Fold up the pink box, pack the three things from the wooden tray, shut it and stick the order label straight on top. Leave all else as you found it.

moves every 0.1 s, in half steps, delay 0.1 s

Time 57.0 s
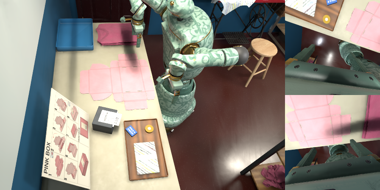C552 R513725524500600501474500597110e503675595 L560722421500600501474499597110e630665438

hold
B500503500
B499510500
R502500499 L502500499 B498520499
B497530499
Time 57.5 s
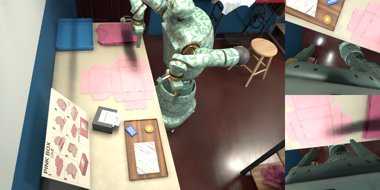C552 R514725521501600500474500597110e504675592 L561722417500600501474499597110e632665434

B496539498
B495545498
R502498499 B495548498
B495550498
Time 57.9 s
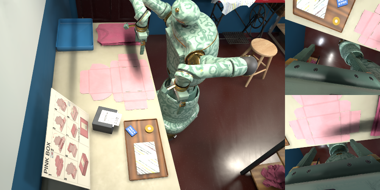C552 R521725504501600501475500597110e511675576 L567722401500600501474499597110e637665418

B495549498
B495546498
B496540499
B497532499
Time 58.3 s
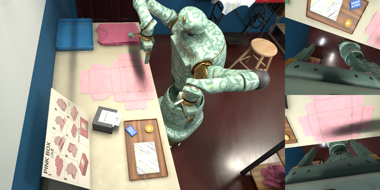C552 R528725487500600501475499597110e518675558 L573722383499600501475499597110e644665400

B498523499
B499512499
hold
hold
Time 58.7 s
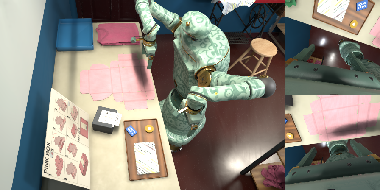C552 R530725481500600501476499597110e520675552 L575722377499600501475499597110e645665394

hold
hold
hold
hold
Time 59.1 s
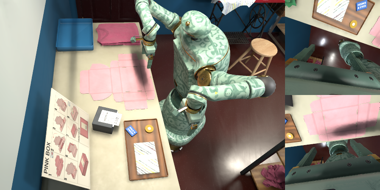C552 R529725481501600501476500597110e520675553 L575722377500600501475499597110e645665394

hold
R503494500 L503494500e506514485
R503478500e512474503 L503480500e508500484
R506464501e521456504 L503464500e506470495
R504460502e521452504 L504460502e501450504
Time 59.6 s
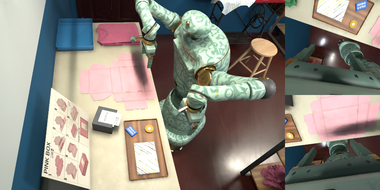C552 R530722481501600501476500597110e522670553 L575720377499600501475499597110e646663392

R498474501e514468502 L500472503e498458504
Le495478504
L496500498
hold
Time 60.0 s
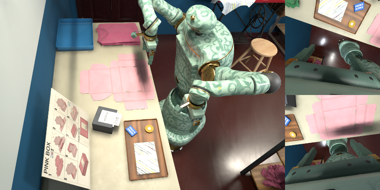C552 R530718481501600501476500597110e524666553 L575715377500600501475499597110e645658393

R501496502
hold
hold
R502500499
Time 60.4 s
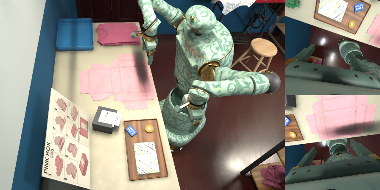C552 R529717481501600501476500597110e524666553 L575715377500600501475499597110e646658393

R504502495496502498500
R506504491492504493500e495506504
R506506485490506490500e495506504
R509508478486510488500e494508505
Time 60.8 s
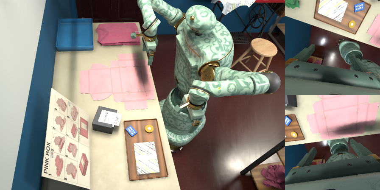C552 R530718480504600497478503597110e523667554 L575715377500600501475499597110e646658393

R511510472484512485500e489516506
R515510466480516480500e486522508
R517508460476520475500e487520510
R519504456473524470500e487520512
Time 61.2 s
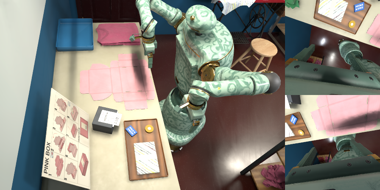C552 R532720474513598486486515598110e521670554 L575715377500600501475499597110e646658393

R520498450472528466500e486524511
R518492444470534460500e482532513
R513486440468540454500e482534516
R508478437468546447500e480540517
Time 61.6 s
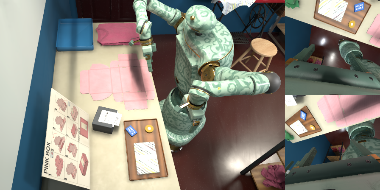C552 R536720462532586460517536592110e518676557 L575715377500600501475499597110e646658393

R499468436468550441500e480540520
R485460436469554436500e483540518
R466456438470558430500e484542519
R445454444470564423500e484546522
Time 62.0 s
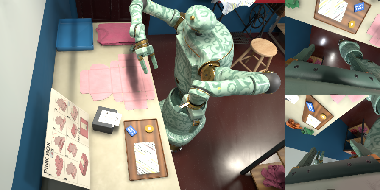C552 R534714449542558430563537569110e514684560 L575715377500600501475499597110e646658393

R422454453472568419500e485548524
R401462464472570413500e486552525
R379470478473574410500
R360490497473576408500
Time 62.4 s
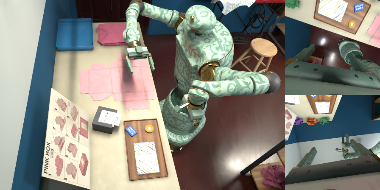C552 R517706440524521405597496524110e512694565 L575715377500600501475499597110e646658393

R348508517474576409500
R338532537474578409500
R336552558474580409500
R343568578475582414500
